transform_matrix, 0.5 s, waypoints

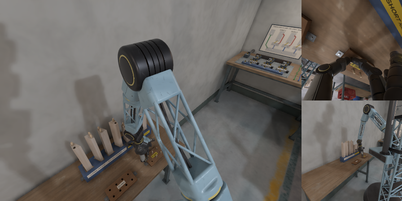R 501 158 42, 0 -24 -97, 96 -28 7, 3, tips 0 -16 176, 30 113 166, 0 10 178, -30 112 167. Base. Camera 24 193 909, 76 -10 -64, -13 -99 0
matrix: 0.288 0.958 -0.003 0.501 0.929 -0.280 -0.243 0.158 -0.233 0.067 -0.970 0.042; gripper: 0.003; thumb: 0.000 -0.016 0.176; index: 0.030 0.113 0.166; middle: 0.000 0.010 0.178; ring: -0.030 0.112 0.167
base: 0.000 0.000 0.000

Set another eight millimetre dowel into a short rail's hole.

matrix: 0.289 0.957 -0.001 0.501 0.929 -0.280 -0.243 0.158 -0.233 0.069 -0.970 0.042; gripper: 0.005; thumb: 0.000 -0.017 0.176; index: 0.030 0.114 0.166; middle: 0.000 0.011 0.178; ring: -0.030 0.114 0.165
